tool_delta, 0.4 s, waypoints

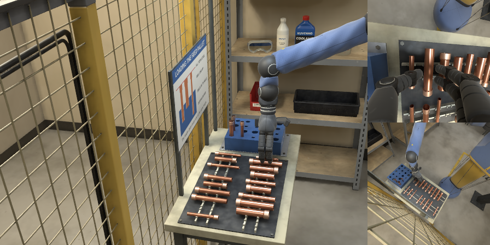R 270 923 1453, -4 97 -23, -30 -23 -92, 28, tips 0 -26 176, 15 25 178, -15 24 178. Base. Camera 976, -3 46 89, 100 7 0

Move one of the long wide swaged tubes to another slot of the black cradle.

R501500518500500500501t500500500m500501500 B500500500
